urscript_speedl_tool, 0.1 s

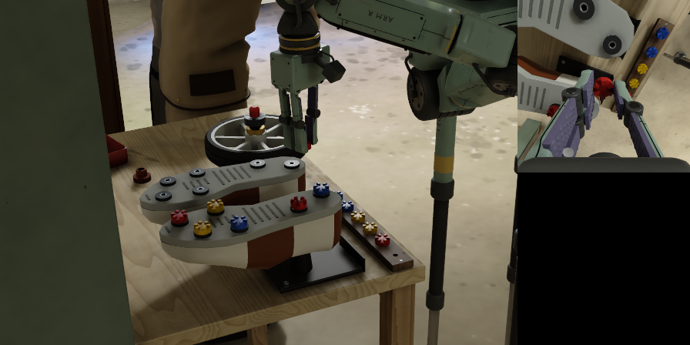R 43 559 1281, 1 100 0, 74 0 68, 23. Base. Camera 756, -2 44 90, 100 5 0

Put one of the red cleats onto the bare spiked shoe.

speedl(in_tool([0.205, -0.049, 0.008, 0.01, 0.00, -0.41]), a=5)
rq_move(218)
set_base([0.000, 0.000, 0.00])
